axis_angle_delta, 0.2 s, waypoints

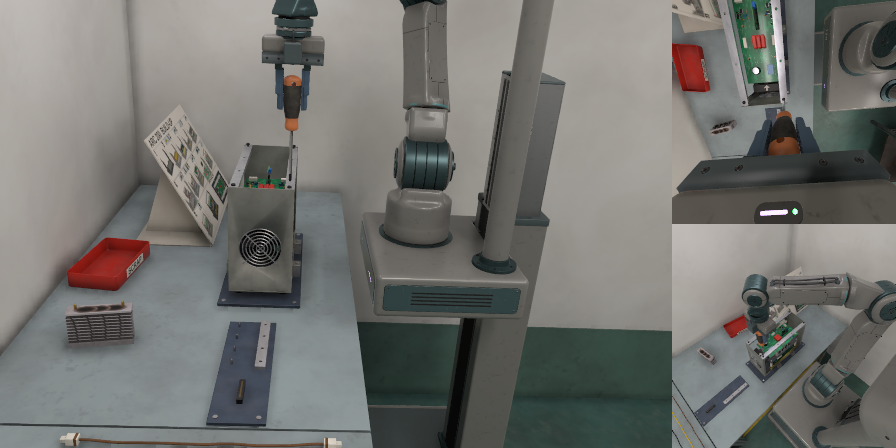R 342 105 415, -1 0 -100, -100 0 1, 33. Base. Camera 320 1250 639, -6 -92 -38, -100 4 6

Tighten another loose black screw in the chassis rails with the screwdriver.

position: 0.0 0.0 0.7; gripper: 2.3
base: 0.0 0.0 0.0
